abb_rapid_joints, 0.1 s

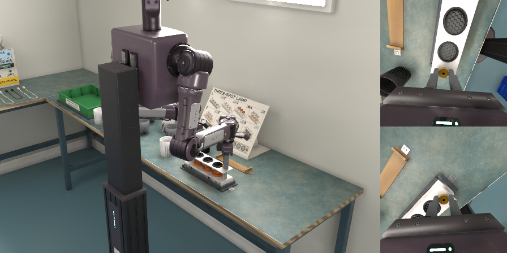R joints -15 4 -11 104 -32 -88 -96, 344 -129 112, 0 1 -100, -65 -76 0, 25. L joints -13 7 -30 103 32 -88 97, 341 103 112, 0 0 -100, -99 -13 0, 25. Torso joints 945. Base. Camera -851 -1293 1018, 59 70 -40, 76 -64 0
T_ROB_R: MoveAbsJ [-15.2,3.8,-11.4,104.2,-31.9,-88.1,-95.5], vmax, fine, tool0;
T_ROB_R: g_MoveTo 24.7;
T_ROB_L: MoveAbsJ [-12.9,6.5,-30.3,103.1,31.7,-88.1,96.6], vmax, fine, tool0;
T_ROB_L: g_MoveTo 24.8;
Set_torso [944.6];
Set_base [0.0,0.0,0.0];

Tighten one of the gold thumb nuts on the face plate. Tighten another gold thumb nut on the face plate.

T_ROB_R: MoveAbsJ [-16.4,4.6,-14.0,105.1,-19.1,-87.8,-77.4], vmax, fine, tool0;
T_ROB_R: g_MoveTo 16.5;
T_ROB_L: MoveAbsJ [-14.2,6.7,-27.3,104.0,18.7,-88.1,78.2], vmax, fine, tool0;
T_ROB_L: g_MoveTo 16.8;
